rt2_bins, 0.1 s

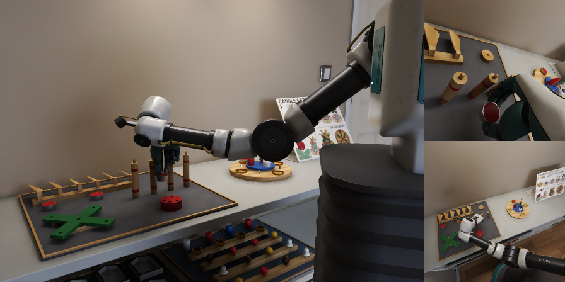R 599 -247 905, 0 0 -100, 18 -98 0, 31, tips 15 23 124, 24 69 126, 6 69 126, -10 41 57, -21 41 52. Base. Camera 192 657 1205, 26 -94 -20, -96 -27 0

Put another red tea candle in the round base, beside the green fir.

0 126 123 144 128 128 132 212 128 128 128 128 128 128 128 128 128 128 128 128 128 129 127 128 128 128
